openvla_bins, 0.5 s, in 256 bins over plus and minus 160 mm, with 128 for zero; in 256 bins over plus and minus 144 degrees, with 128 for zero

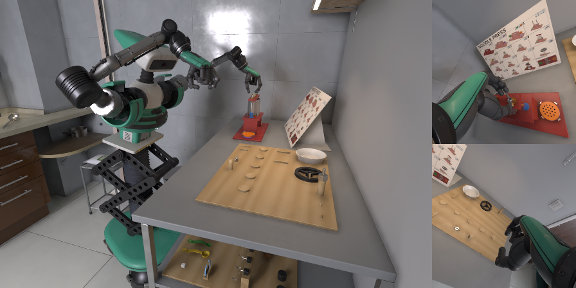R -43 -186 845, 5 94 33, 95 5 -30, 17, tips 17 24 106, 17 70 108, 6 43 74, -10 40 66, -21 39 59. L 204 -296 1344, 1 94 34, -98 7 -18, 28, tips 15 -25 124, 24 -68 125, 7 -68 125, -10 -40 66, -21 -39 59. Base. Camera 447, 0 -94 -35

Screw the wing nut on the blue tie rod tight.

128 128 128 128 128 128 46 128 128 128 128 128 128 128 128 128 128 128 128 128 128 128 129 129 128 128 81 111 74 128 128 128 128 128 128 128 128 128 128 128 128 128 128 129 128 128 128
